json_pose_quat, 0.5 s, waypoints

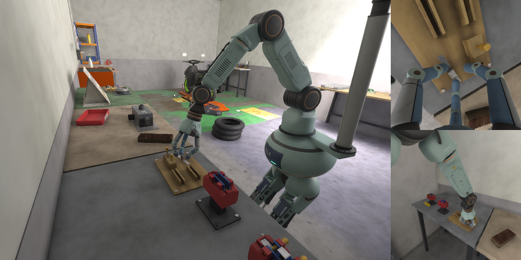R 552 82 38, 31 14 -94, 79 -59 17, 36, tips 0 -26 146, 22 13 146, -22 13 147. Base. Camera 658 754 428, -21 -90 -38, -98 21 4
{"arm": {"position": [0.552, 0.082, 0.038], "rotation": [0.006, 0.875, 0.453, 0.171], "gripper": 0.036, "thumb": [0.000, -0.026, 0.146], "index": [0.022, 0.013, 0.146], "middle": [-0.022, 0.013, 0.147]}, "base": [0.000, 0.000, 0.000]}

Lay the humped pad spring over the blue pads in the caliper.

{"arm": {"position": [0.554, 0.083, 0.032], "gripper": 0.029, "thumb": [0.000, -0.017, 0.146], "middle": [-0.015, 0.009, 0.147]}}
